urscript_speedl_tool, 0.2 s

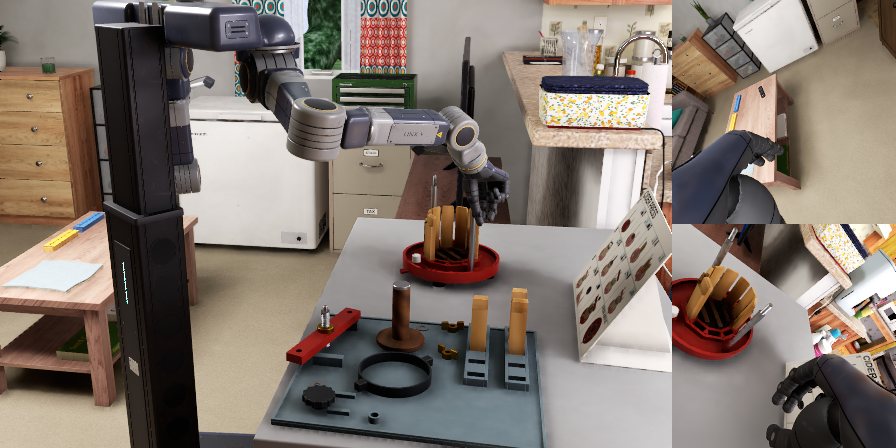R 304 483 1484, 13 99 -7, 56 -2 82, 19, tips 15 29 124, 24 64 125, 6 63 126, -10 40 66, -21 39 60. L -443 460 2132, 6 100 -7, 20 -8 -98, 96, tips 15 12 123, 21 -106 124, 4 -106 125, -13 -107 122, -28 -104 102. Base. Camera 715, 0 32 95, 100 1 0

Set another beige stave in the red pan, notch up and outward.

speedl(in_tool([-0.180, -0.155, 0.039, -0.03, -0.01, -0.55]), a=5) # right
rq_move(203) # right
set_thumb([0.000, 0.000, 0.000]) # right
set_index([0.000, 0.000, 0.000]) # right
set_middle([0.000, 0.000, 0.000]) # right
set_ring([0.000, 0.000, 0.000]) # right
set_little([0.000, 0.000, 0.000]) # right
speedl(in_tool([0.000, 0.000, 0.000, 0.00, 0.00, 0.00]), a=5) # left
rq_move(0) # left
set_thumb([0.000, 0.000, 0.000]) # left
set_index([0.000, 0.000, 0.000]) # left
set_middle([0.000, 0.000, 0.000]) # left
set_ring([0.000, 0.000, 0.000]) # left
set_little([0.000, 0.000, 0.000]) # left
set_base([0.000, 0.000, 0.00])
